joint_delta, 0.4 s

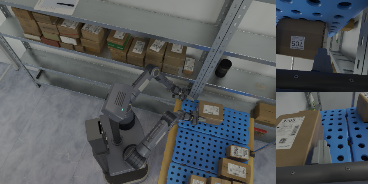R joints -36 87 -19 66 71 -48 147, 704 17 888, 90 -28 -34, -32 -94 -8, 0. L joints 28 66 8 79 -83 -38 25, 683 226 874, 76 -54 -35, 56 82 -5, 0. Torso joints 573. Base. Camera -32 -500 2583, 14 47 -87, 97 -24 2

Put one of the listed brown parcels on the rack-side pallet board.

R500500500500500500500501 L545544502580586455328501 B500500500
